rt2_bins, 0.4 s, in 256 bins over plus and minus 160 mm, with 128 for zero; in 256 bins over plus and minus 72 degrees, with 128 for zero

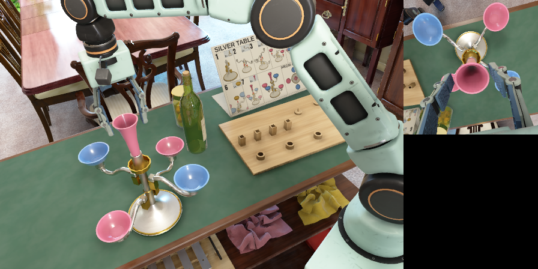R 568 205 373, 1 0 -100, 34 94 0, 72. Base. Camera -11 477 819, 57 -50 -65, -72 -69 -10

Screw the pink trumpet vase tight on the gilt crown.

0 128 128 127 128 128 151 153 128 128 128
